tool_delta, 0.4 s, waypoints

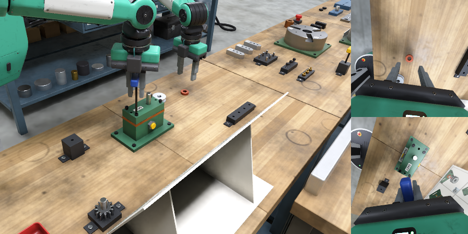R -71 411 674, 0 100 0, 100 0 -2, 17. L 77 499 961, 0 100 0, 75 0 -66, 50. Camera 580, 4 58 81, 100 -7 0

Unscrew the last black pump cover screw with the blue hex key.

R500500504500500561483 L500500500500500500500
